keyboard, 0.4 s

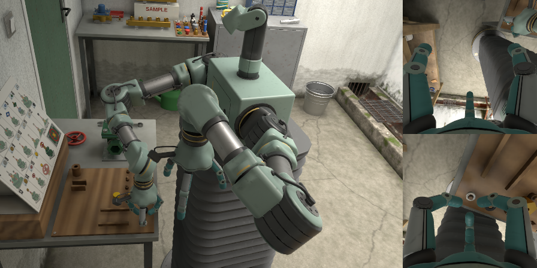R -113 927 819, 0 100 0, -5 0 100, 30, tips 0 -23 133, 20 11 133, -20 11 132. L 26 602 625, 0 100 0, -73 0 68, 142, tips 0 82 147, 71 -41 147, -71 -41 147. Base. Camera 967, 5 57 82, 100 -9 0

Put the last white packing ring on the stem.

-
